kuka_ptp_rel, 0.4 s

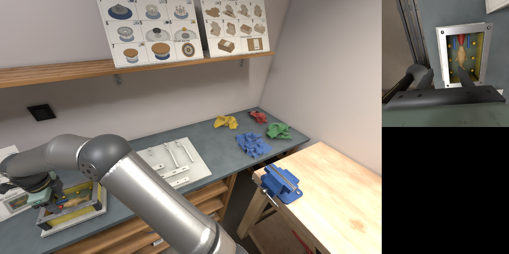R joints -35 47 19 70 -15 65 -35, 487 458 1020, 1 0 -100, 100 -1 1, 60. Torso joints 578. Base. Camera 12 114 1603, 73 -33 -60, -41 -91 0

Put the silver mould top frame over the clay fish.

PTP_REL {A1 0.04, A2 -2.44, A3 0.62, A4 -3.20, A5 0.74, A6 5.55, A7 -0.65}
